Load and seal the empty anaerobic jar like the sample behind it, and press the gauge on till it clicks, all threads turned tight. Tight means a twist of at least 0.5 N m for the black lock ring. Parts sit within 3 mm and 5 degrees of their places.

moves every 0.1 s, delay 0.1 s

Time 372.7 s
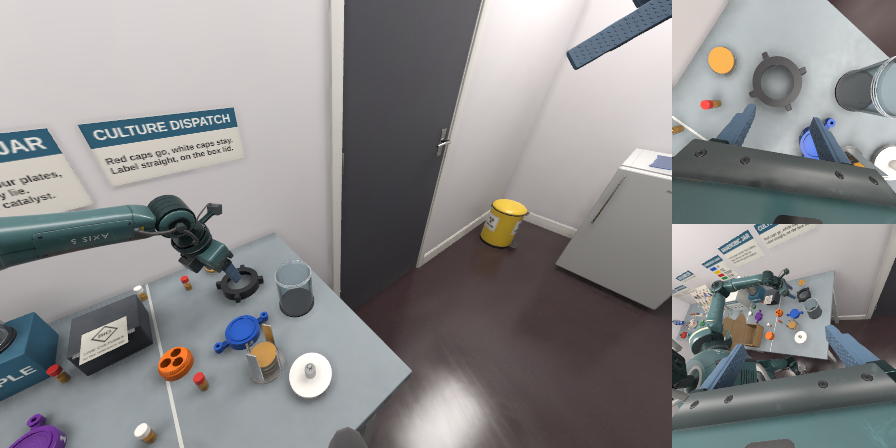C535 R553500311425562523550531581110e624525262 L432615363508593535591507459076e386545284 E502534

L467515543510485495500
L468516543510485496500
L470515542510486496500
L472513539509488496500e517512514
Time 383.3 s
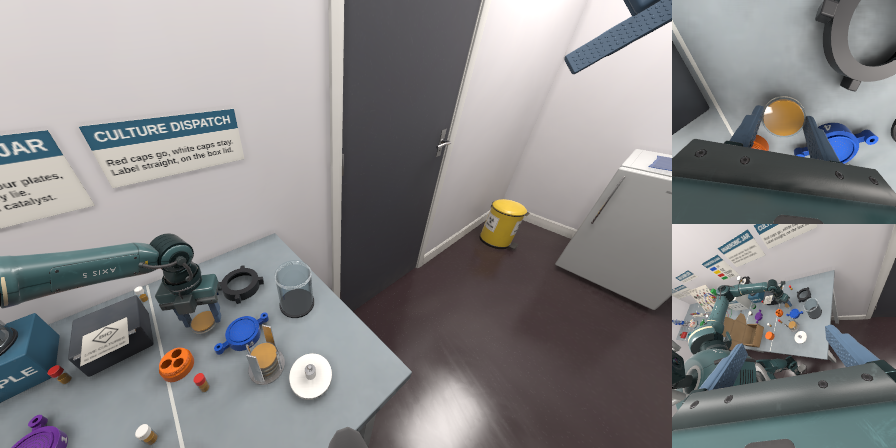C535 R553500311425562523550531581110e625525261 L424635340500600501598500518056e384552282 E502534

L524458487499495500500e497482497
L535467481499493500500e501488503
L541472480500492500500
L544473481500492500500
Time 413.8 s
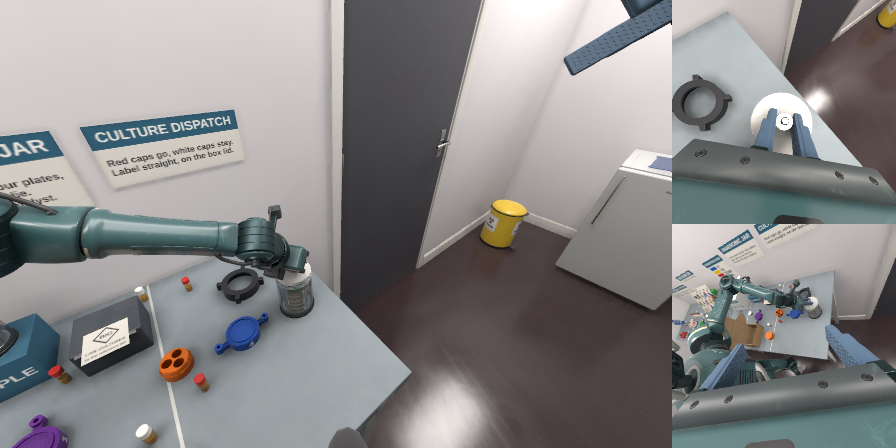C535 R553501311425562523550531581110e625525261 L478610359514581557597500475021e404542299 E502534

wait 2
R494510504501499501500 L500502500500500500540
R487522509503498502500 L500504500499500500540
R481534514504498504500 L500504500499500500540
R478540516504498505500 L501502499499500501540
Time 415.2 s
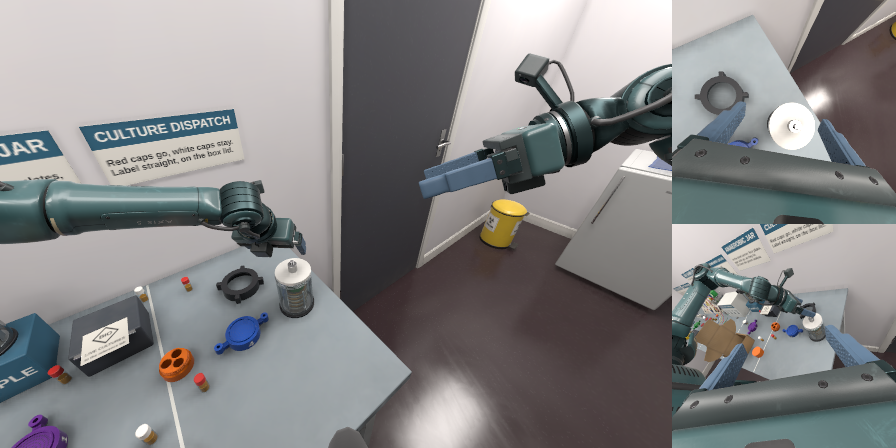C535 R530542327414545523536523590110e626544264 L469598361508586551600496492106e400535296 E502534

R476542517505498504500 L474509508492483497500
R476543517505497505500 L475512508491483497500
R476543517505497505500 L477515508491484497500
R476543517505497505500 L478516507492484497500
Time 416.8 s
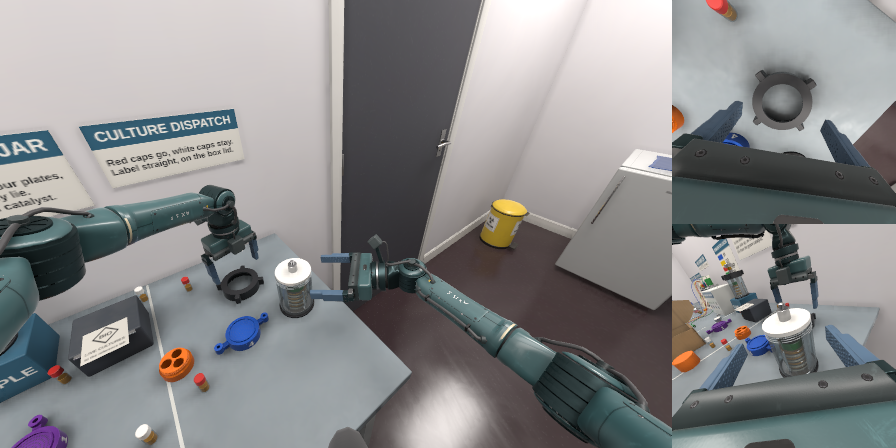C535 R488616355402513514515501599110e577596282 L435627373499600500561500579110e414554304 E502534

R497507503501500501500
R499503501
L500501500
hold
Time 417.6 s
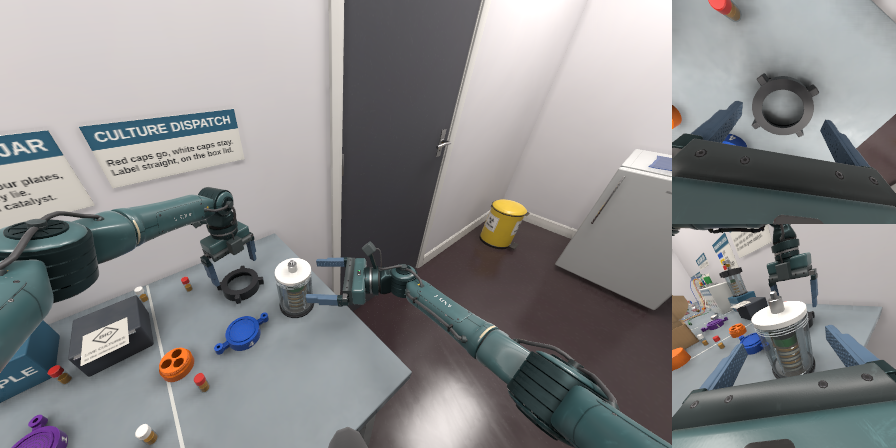C535 R486619356402512515515500599110e574596283 L434628374500600500559500581110e414554304 E502534

R477514502501500499500 L503527497
R474515503 L500527499500500500500
R476511503 L500522500
R481506503 L500515500
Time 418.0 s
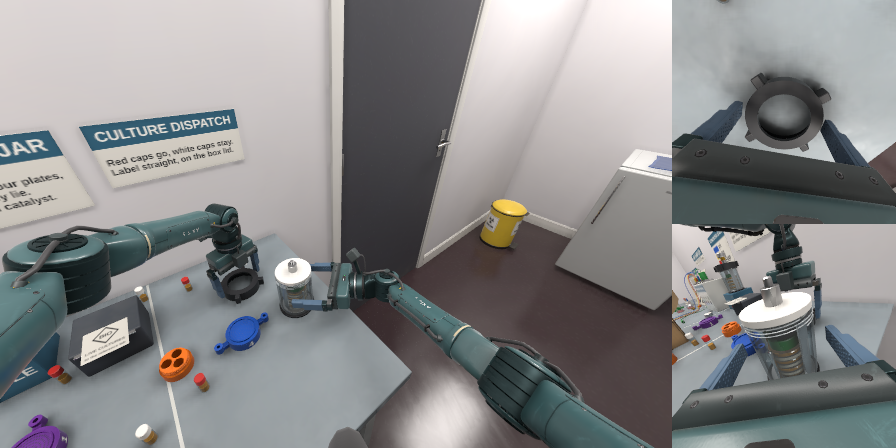C535 R476625357402513514514500599110e564597285 L435639373500600500558500582110e416559304 E502534

R490503502 L500507500
R497501500
R500500500
hold
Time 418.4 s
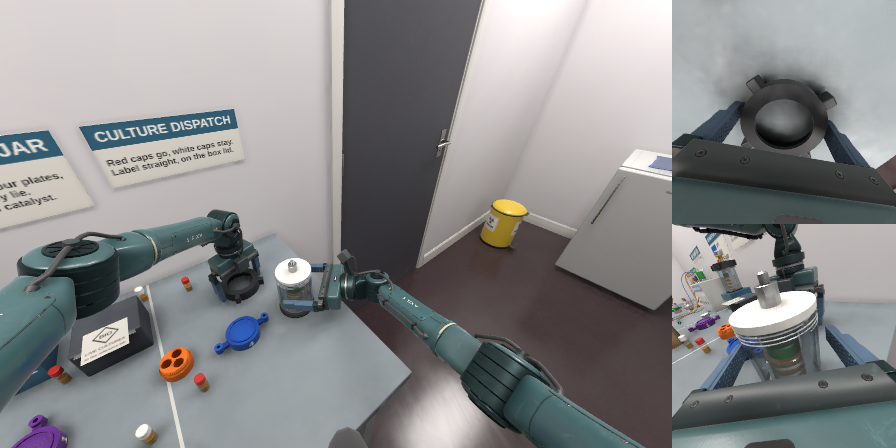C535 R472626358402513514514499599110e558595286 L436642373500600500558500582110e418562304 E502534

R500501500500500500469 L500500500500500500484
R500500500
hold
hold
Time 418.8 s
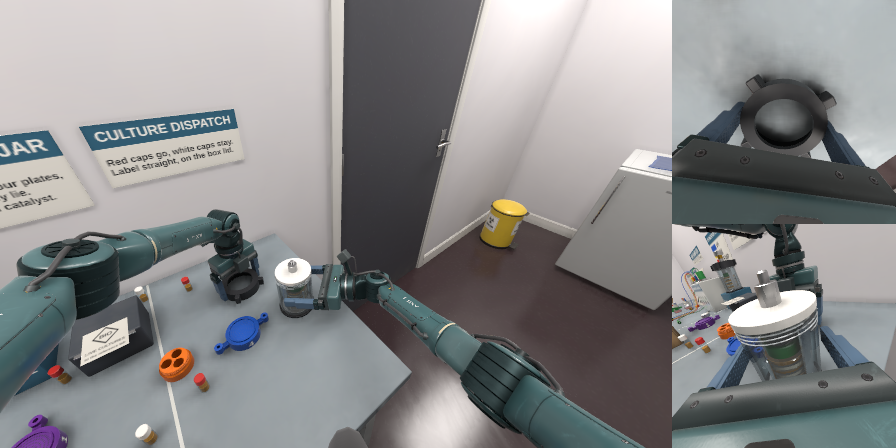C535 R472626358402513514514500599092e558595286 L436642373500600500558500582102e418562304 E502534

hold
L500500500500500500492
L500498500
L500488500
L500475501
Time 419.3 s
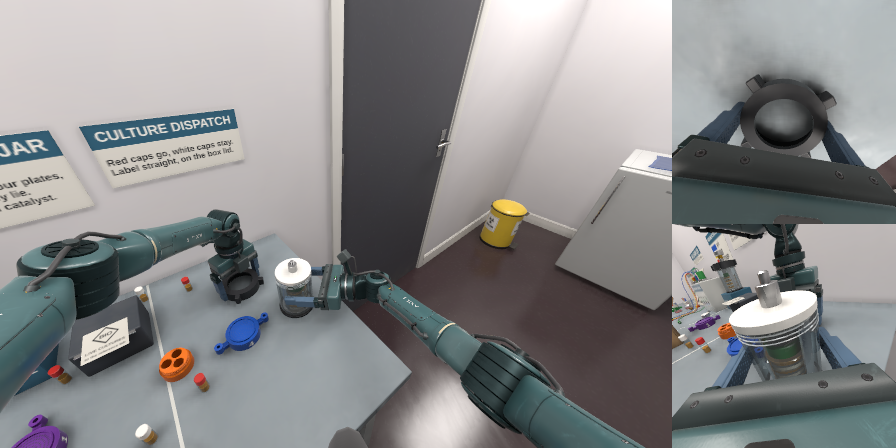C535 R472626358402513514514499599087e558595286 L436642373500600500558500582101e418562304 E502534

L501463500500499500500
L506456498500497500500
L514455493500492500500e487471497
L522458489500487499500
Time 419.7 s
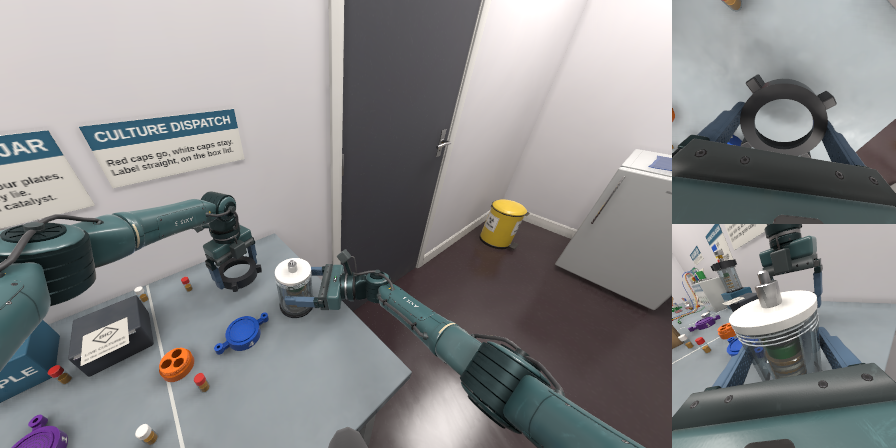C535 R472626358402513514514499599087e558595286 L437627372500600500556500583101e412553303 E502534

L527460489500484499500
L529460490499483500500
L533463490499483500500
L537466491500484500500
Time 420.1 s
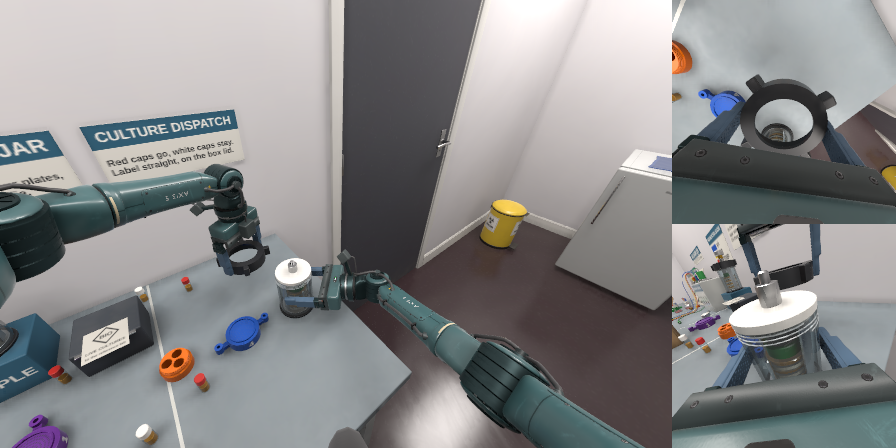C535 R472626358402513514514500599087e558595286 L447610367500600500537500593101e410543302 E502534

L540473490500484500500
L544479489500483500500
L546489487500483500500
L544499486500484499500
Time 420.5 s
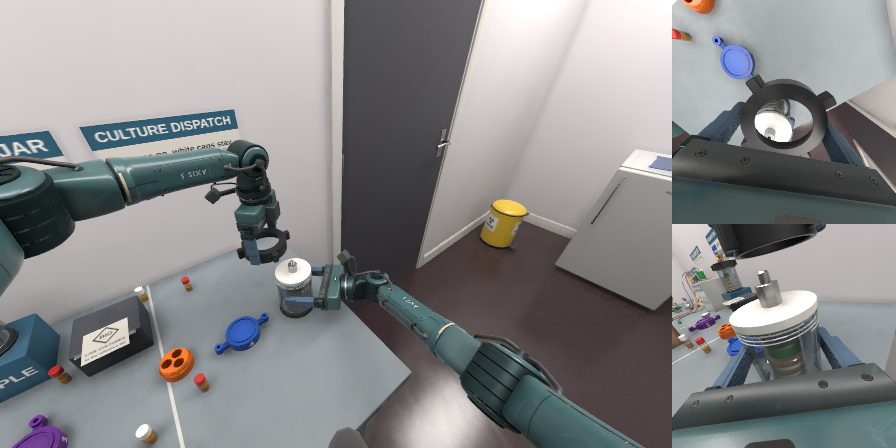C535 R472626358402513514514499599087e558595286 L464597362500600500513500599101e416537305 E502534

L531515489500489499500
L517527494500494500500
L506526498
L501516500
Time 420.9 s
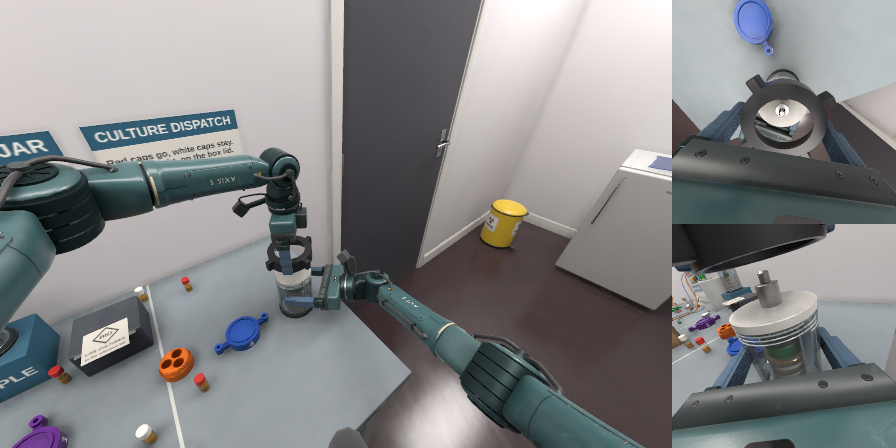C535 R472626358402513514514500599087e558595286 L477603358500600500496500600101e422538307 E502534

L499508500
hold
L500500500
hold
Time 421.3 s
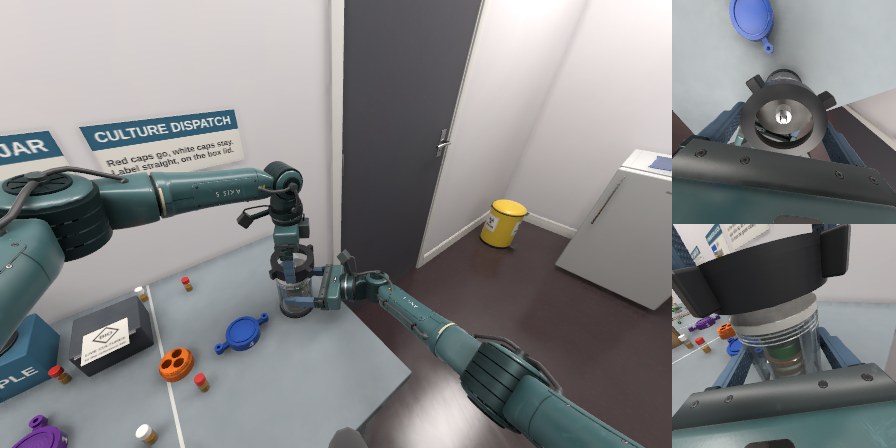C535 R472626358402513514514499599087e558595286 L478607357500600500495500600101e422541307 E502534

hold
L499504500
L498508499
L498512499
L499514500
L500513500e501503500
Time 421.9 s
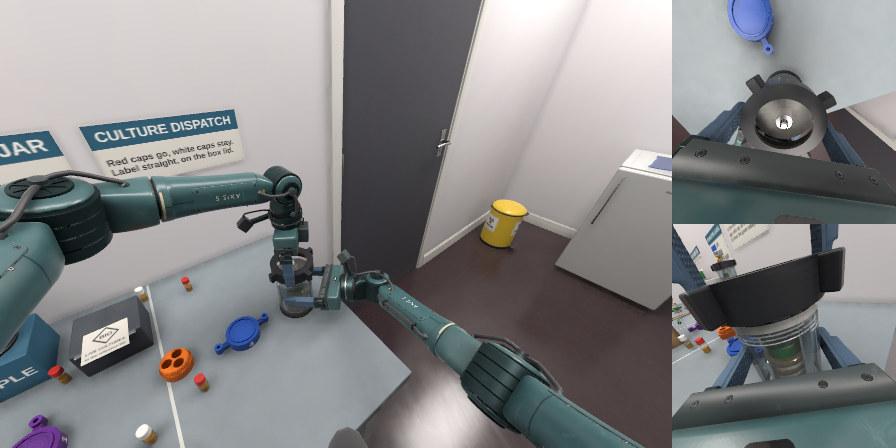C535 R472626358402513514514499599087e558595286 L477610357500600500495500600101e422542307 E502534

L500509500
L500504500
hold
L500500500
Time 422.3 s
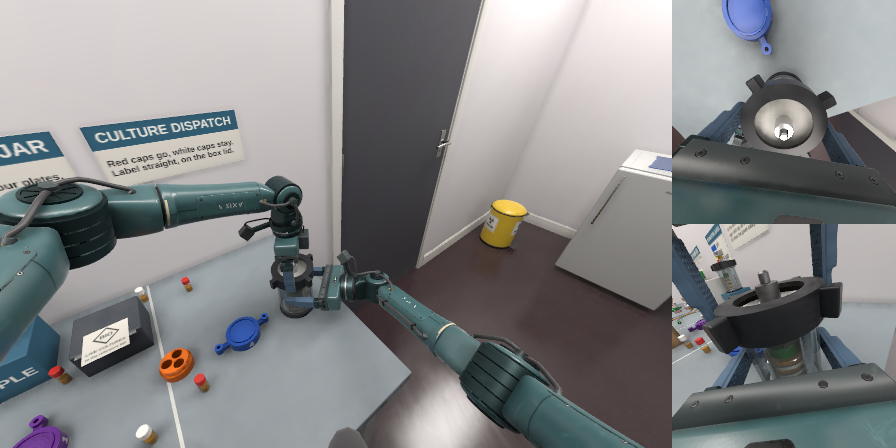C535 R472627358402513514514499599087e558595286 L477615357500600500495500600101e422544307 E502534

hold
L500500500501502500500
L500501500501513500500
L500503500500525500500
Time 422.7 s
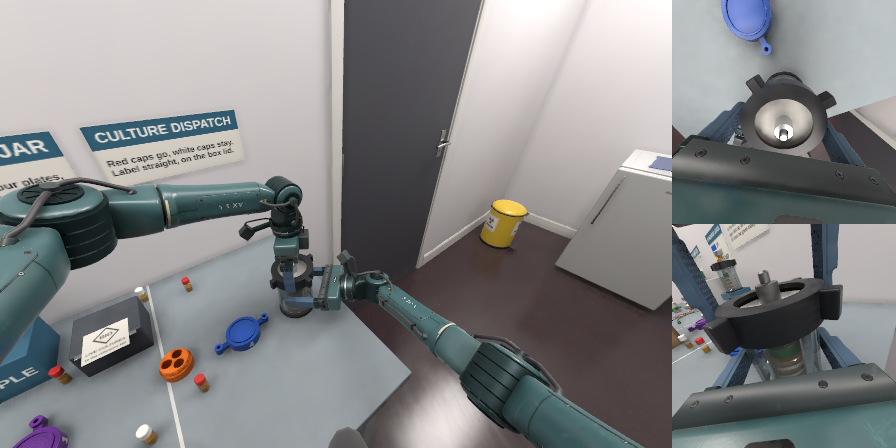C535 R472627358402513514515499599087e558595286 L477615357500600500499500600101e422544307 E502534

L500504500500536500500
L500505499501543500500
L500504499500547500500
L500504499500547500500
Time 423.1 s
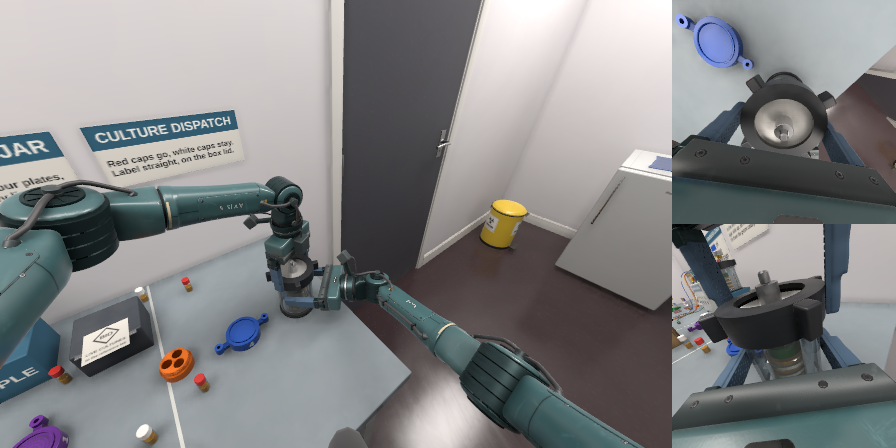C534 R472627358402513515515499599087e558596286 L477615357500600500559500581101e422545307 E502534

L500504499500547500500
L500504499500547500500
L500504499500548500500
L500504499500548500500
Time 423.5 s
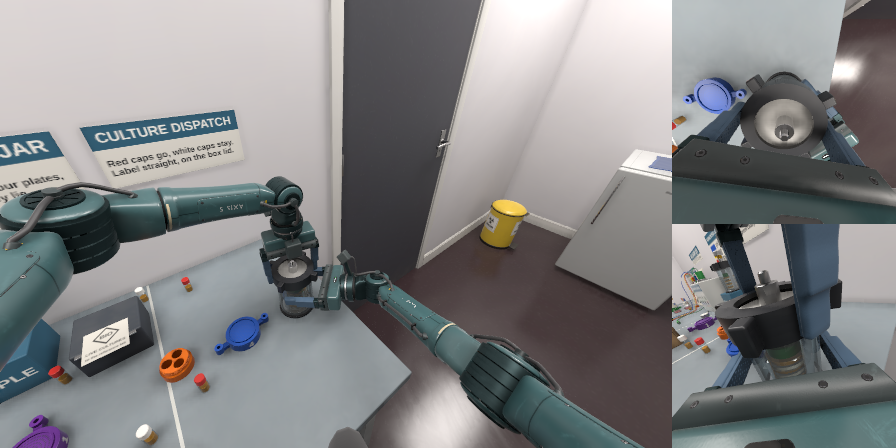C535 R472627358402513515515500599087e558596286 L477615357500600501597500524101e422546307 E502534

L500504499499547500500
L500504499499547500500
L499504499499547500500
L499504499499547500500
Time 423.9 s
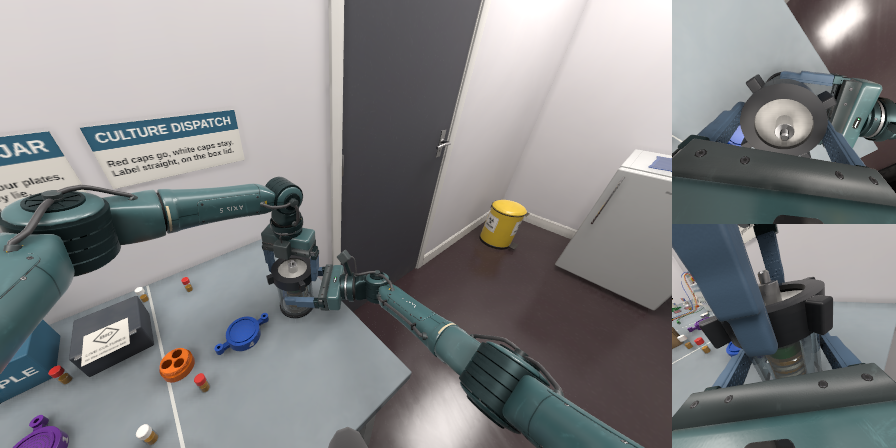C534 R472627358402513515515500599087e558595286 L477615358500600501593500464101e422546307 E502534

L499504499499547500500
L499504499499547500500
L499504499499547501500
L499504499499547501500
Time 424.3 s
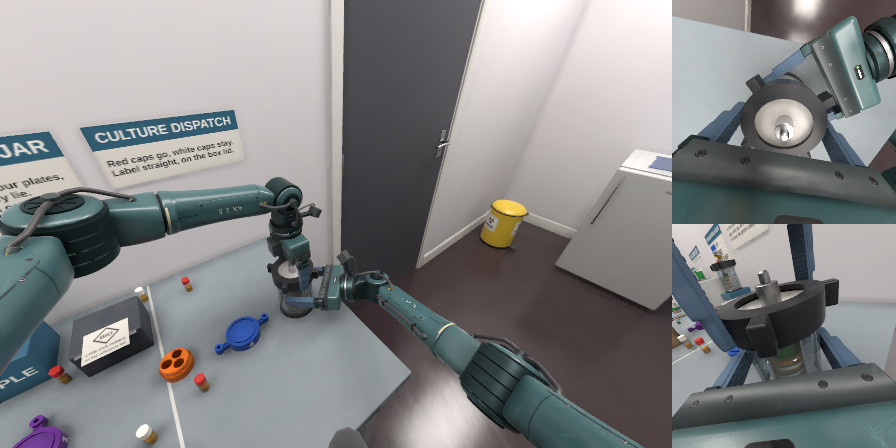C534 R472627358402513515515500599087e558596286 L477615358501600501549501413101e422547307 E502534

L499504499499547501500
L499504499499547501500
L499504499499547501500
L499504499499547501500
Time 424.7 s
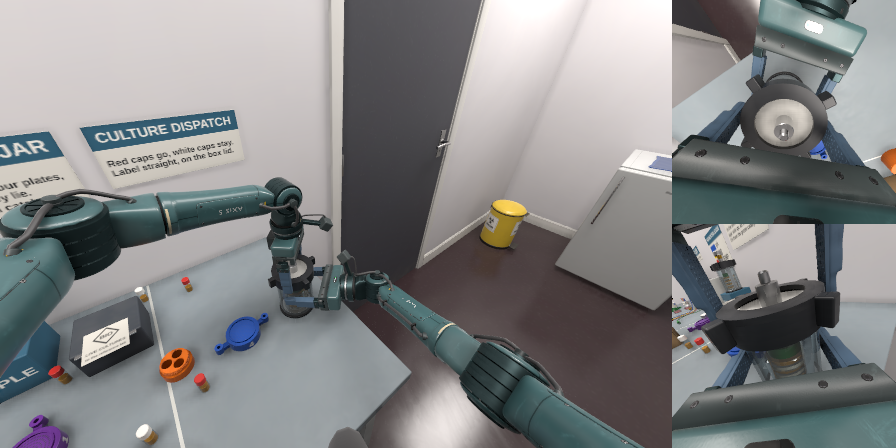C534 R472627358402513515515500599087e558596286 L477615357501600501481501402101e421548307 E502534

L499504499499547501500
L499504499499547501500
L499504499499547501500
L499504499500547501500
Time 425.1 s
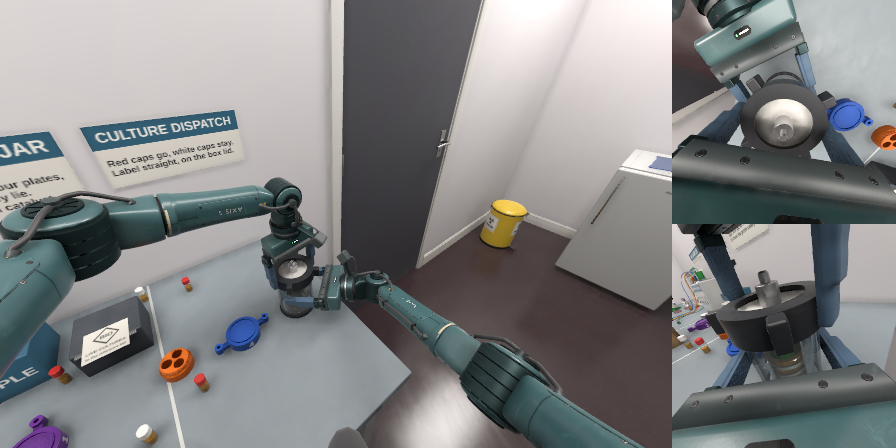C535 R472627358402513515515500599087e558596286 L477615357501600501417501444101e421549307 E502534

L499504500500547501500
L499504500500547501500
L499504500500547501500
L499504500500547501500
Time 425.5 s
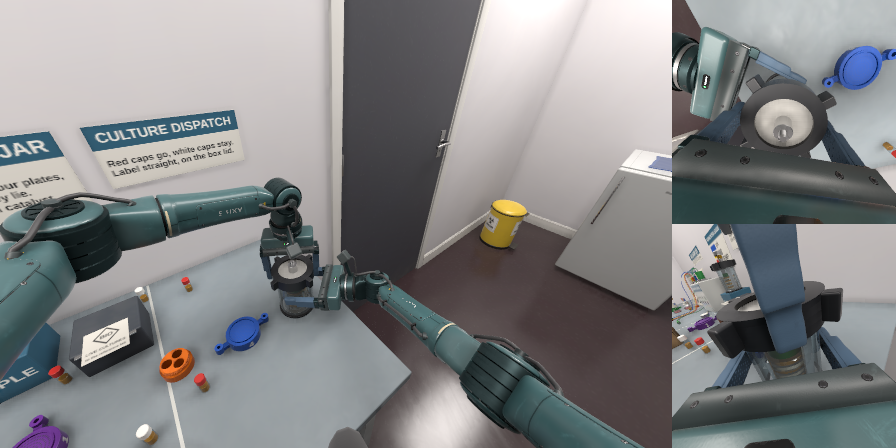C534 R472627358402513515515500599087e558596286 L477616357501600500400501501101e421549307 E502534

L499504500500544501500
L499504500500538501500
L499504500500528501500
L499504500500513501500
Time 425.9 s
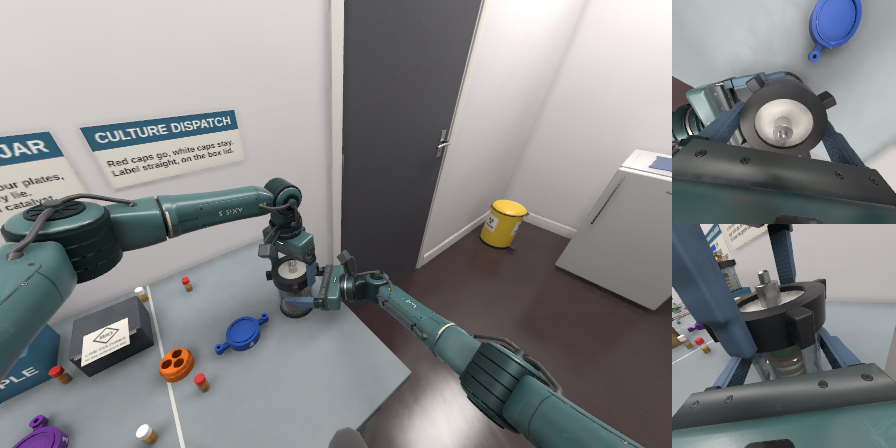C534 R472627358402513515515500599087e558596286 L477616357501600500418501557101e421549307 E502534

hold
L500504500501501501500
hold
hold
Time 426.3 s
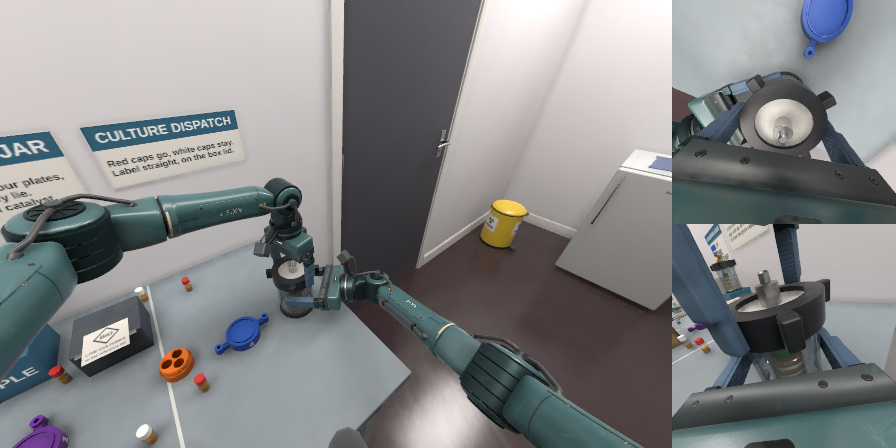C534 R472627358402513515515499599087e558596286 L477616357501600500422501563101e421549307 E502534

L500500500500500500510
hold
L500500501
hold
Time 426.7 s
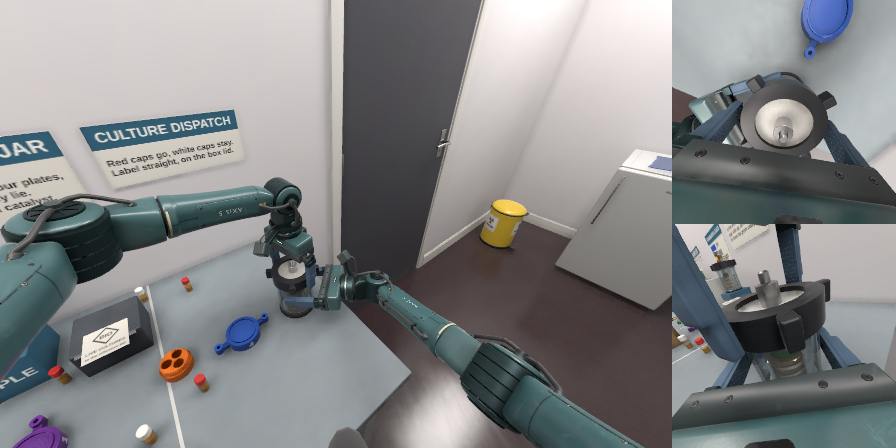C535 R472627358402513515515500599087e558596286 L477616357501600500422501563110e421549307 E502534

L500496500
L500489500500500501500
L500485500
L500486500
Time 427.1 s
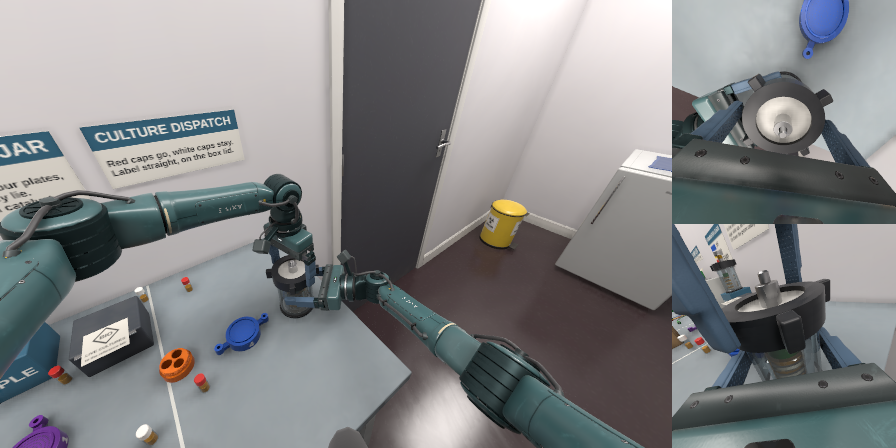C535 R472627358402513515515500599087e558595286 L477613357500600500422500563110e421548307 E502534

L500491499500494500500
L500496500500482500500
L500499500500469500500
L500500500500457500500
